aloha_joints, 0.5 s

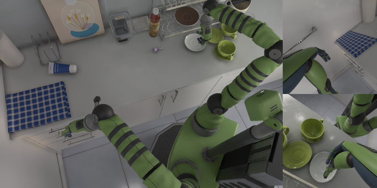R joints -11 -19 -34 109 -27 87 -154, 317 -572 96, 35 -36 -86, -62 60 -51, 24, tips 15 22 147, 23 60 144, 6 60 144. L joints -43 7 -22 93 -49 70 65, 579 243 206, 0 0 -100, -81 -59 0, 118, tips 15 27 141, 23 -110 144, 6 -110 144. Torso joints 242. Camera 269 350 1177, 16 -36 -92, -90 -44 2
[-0.748, 0.128, -0.386, 1.616, -0.857, 1.220, 1.131, 1.00, 0.015, 0.027, 0.141, 0.023, -0.110, 0.144, 0.006, -0.110, 0.144, -0.197, -0.332, -0.592, 1.899, -0.478, 1.513, -2.689, 0.20, 0.015, 0.022, 0.147, 0.023, 0.060, 0.144, 0.006, 0.060, 0.144, 0.242]

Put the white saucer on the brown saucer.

[-0.748, 0.127, -0.386, 1.616, -0.857, 1.220, 1.131, 1.00, 0.015, 0.027, 0.141, 0.023, -0.110, 0.144, 0.006, -0.110, 0.144, -0.189, -0.242, -0.688, 1.920, -0.322, 1.658, -2.760, 0.28, 0.015, 0.017, 0.147, 0.023, 0.065, 0.144, 0.006, 0.065, 0.144, 0.242]
